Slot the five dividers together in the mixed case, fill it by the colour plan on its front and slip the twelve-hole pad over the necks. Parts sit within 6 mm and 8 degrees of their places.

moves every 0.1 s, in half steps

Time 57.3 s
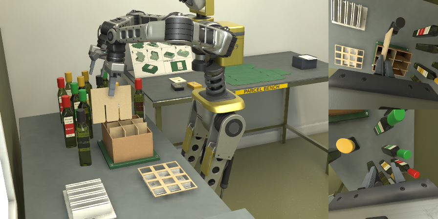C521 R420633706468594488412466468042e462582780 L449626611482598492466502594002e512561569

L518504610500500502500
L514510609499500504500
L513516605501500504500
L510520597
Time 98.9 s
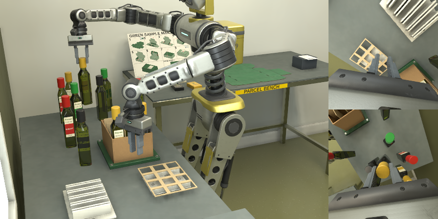C521 R404621717503598480401500489033e458574774 L475659556500600500424500565022e542577553

R552450419498508500500
R560454422498508500500e492474483
R562456422500508500500e491468476
R560460420500508500500
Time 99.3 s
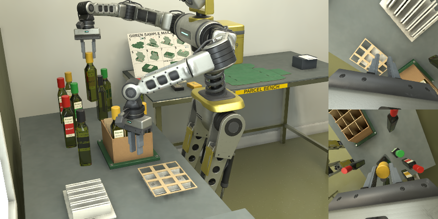C521 R414612702501598479400500495033e456569770 L475658556500600500424500565022e542577553

R557464415500508500500
R554468411500508500500
R550474406500508500500
R547478404498508500500e482472433
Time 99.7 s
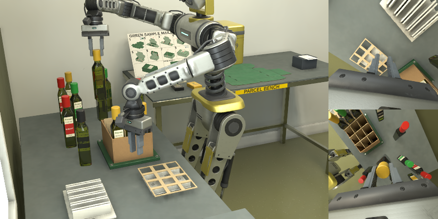C521 R428605681500598480400500501033e452564758 L475659556500600500424500565022e542577553

R543482401498506500500e485472427
R539486403500506500500e486476417
R535488400500508502500e489480411
R533490398500508502500e495480408
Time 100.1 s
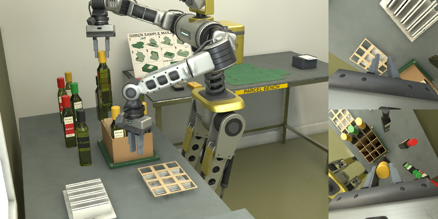C521 R436602659499598480400500507033e449559741 L475658556500600500424500565022e542577553

R533492398500508500500e502482405
R533494398498508500500e508486404
R533496400498508500500e514492405
R530502407500508500500e517498410
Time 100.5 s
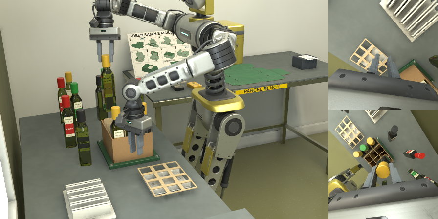C521 R444601637498598479401500513033e450556720 L475659556500600500424500565022e542577553

R526506417500508500500e520500418
R517510442500506502500e516502444
R511512467500504502500e510504471
R504506488e504502488
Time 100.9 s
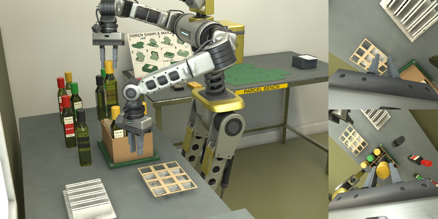C521 R448604623496598480402500517033e454557707 L475659556500600500424500565022e542577553

Re501502496
hold
hold
hold
hold
